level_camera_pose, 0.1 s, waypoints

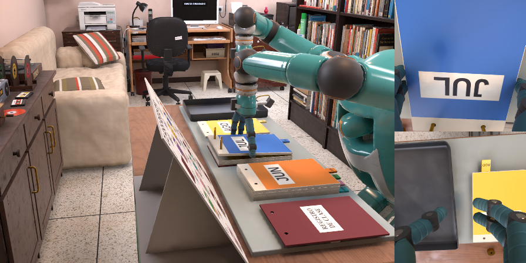R 157 349 1418, 0 100 0, 17 0 -98, 36, tips 0 -27 145, 12 26 147, -12 26 147. L 134 441 1117, 0 100 0, 17 0 -98, 126, tips 0 82 141, 12 -79 143, -12 -79 143. Base. Camera 488, 0 34 94, 100 0 0
R539587605500600500517500402036t500500500i500500500m500500500 L534610529500600500517500402126t500500500i500500500m500500500 B500500500

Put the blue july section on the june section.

Ri500501499m500501500 L533603530499600500518500402126t500487505i500509503m500512505
